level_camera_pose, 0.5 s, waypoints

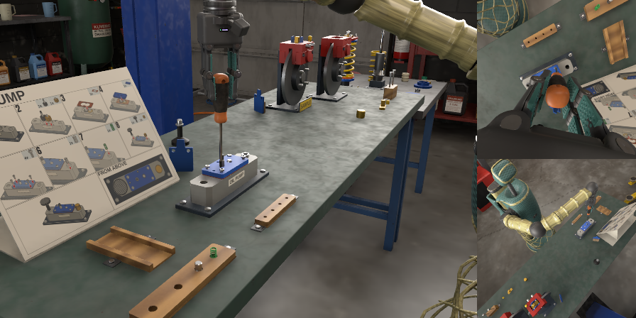R -36 199 929, 0 100 0, -95 0 -30, 31. Camera 453, 0 36 93, 100 0 0
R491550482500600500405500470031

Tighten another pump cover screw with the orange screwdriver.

R492550483500600500468500405023
